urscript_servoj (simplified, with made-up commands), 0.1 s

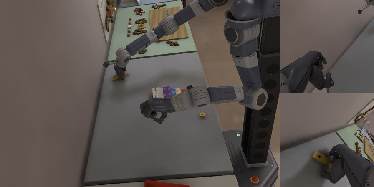R joints 7 60 -71 31 20 -76 100, 654 -228 -2, 0 0 -100, 40 -91 0, 11, tips 18 28 106, 18 65 107, 7 44 71, -10 40 63, -21 40 57. L joints -59 -14 93 113 57 -57 -52, 468 348 163, 54 4 -84, -82 27 -51, 18, tips 17 -24 107, 17 -70 108, 6 -44 74, -10 -40 66, -21 -39 60. Torso joints 620. Base. Camera 390 1211 944, 9 -80 -60, -99 -1 -14
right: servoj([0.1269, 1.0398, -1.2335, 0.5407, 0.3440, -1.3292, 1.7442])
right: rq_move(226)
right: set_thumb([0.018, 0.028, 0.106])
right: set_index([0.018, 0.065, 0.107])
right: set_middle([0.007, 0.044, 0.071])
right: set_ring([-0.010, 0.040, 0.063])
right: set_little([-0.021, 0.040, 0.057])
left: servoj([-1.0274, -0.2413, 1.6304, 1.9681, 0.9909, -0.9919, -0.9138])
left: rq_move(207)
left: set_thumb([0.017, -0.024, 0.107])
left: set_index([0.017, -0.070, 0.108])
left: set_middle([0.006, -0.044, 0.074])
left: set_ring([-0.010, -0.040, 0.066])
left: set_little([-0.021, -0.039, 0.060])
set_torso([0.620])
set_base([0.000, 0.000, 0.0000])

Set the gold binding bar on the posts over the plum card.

right: servoj([0.1258, 1.0399, -1.2336, 0.5383, 0.3445, -1.3276, 1.7442])
right: rq_move(255)
right: set_thumb([0.018, 0.038, 0.102])
right: set_index([0.020, 0.055, 0.103])
right: set_middle([0.007, 0.044, 0.069])
right: set_ring([-0.010, 0.040, 0.061])
right: set_little([-0.020, 0.040, 0.055])
left: servoj([-1.0291, -0.2418, 1.6313, 1.9679, 0.9904, -0.9915, -0.9130])
left: rq_move(206)
left: set_index([0.017, -0.069, 0.107])
left: set_little([-0.021, -0.039, 0.059])
